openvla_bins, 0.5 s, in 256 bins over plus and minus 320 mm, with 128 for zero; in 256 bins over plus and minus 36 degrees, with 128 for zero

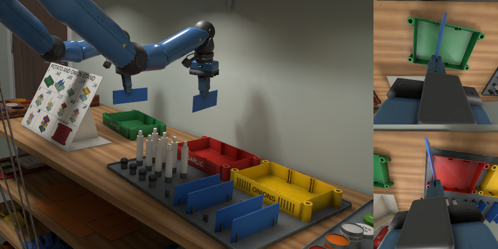R 63 -110 1493, 2 92 38, 83 19 -52, 3. L -256 -149 1800, 8 93 35, 57 24 -79, 3. Base. Camera 527, 6 -96 -27

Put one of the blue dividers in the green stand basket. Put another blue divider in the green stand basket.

128 128 128 128 128 128 0 125 148 135 130 130 125 0 128 128 128
